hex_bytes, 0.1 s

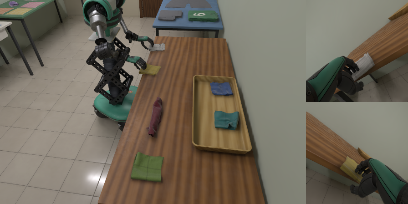R -117 895 1438, 49 86 -16, 82 -51 -26, 42, tips 15 20 125, 21 76 125, 4 78 125, -13 74 122, -28 76 110. L -62 894 1794, 51 86 -3, -86 51 6, 37, tips 15 -23 124, 21 -74 125, 4 -77 125, -12 -73 122, -28 -75 109. Base. Camera 1680, -2 66 75, 100 3 0

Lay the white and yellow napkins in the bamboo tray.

7FF80F80E79C7F57FDA438018228038017E68008007EE8008007DF8007FF7DA7FF8007F280B8798017FEAC18017F180380080E7FC800800800800818800800810800800800800
